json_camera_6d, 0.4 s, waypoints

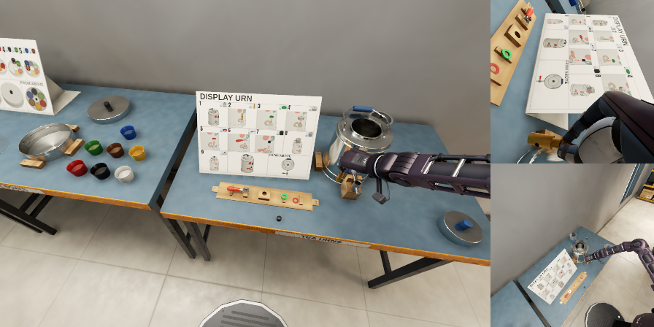R 311 19 668, 18 26 95, -80 -53 29, 0, tips 13 32 104, 14 46 106, 5 38 52, -9 36 47, -18 36 42. Base. Camera 674, 0 -63 -78
{"arm": {"position": [0.311, 0.019, 0.668], "rotation": [-0.575, 0.811, -0.112, -0.799, -0.526, 0.293], "gripper": 0.000, "thumb": [0.013, 0.032, 0.104], "index": [0.014, 0.046, 0.106], "middle": [0.005, 0.038, 0.052], "ring": [-0.009, 0.036, 0.047], "little": [-0.018, 0.036, 0.042]}, "base": [0.000, 0.000, 0.000]}

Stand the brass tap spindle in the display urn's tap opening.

{"arm": {"position": [0.350, 0.012, 0.642], "rotation": [-0.177, 0.984, -0.001, -0.966, -0.174, 0.192], "gripper": 0.000, "thumb": [0.015, 0.051, 0.096], "index": [0.017, 0.026, 0.096], "middle": [0.005, 0.038, 0.052], "ring": [-0.009, 0.036, 0.046], "little": [-0.018, 0.036, 0.042]}, "base": [0.000, 0.000, 0.000]}
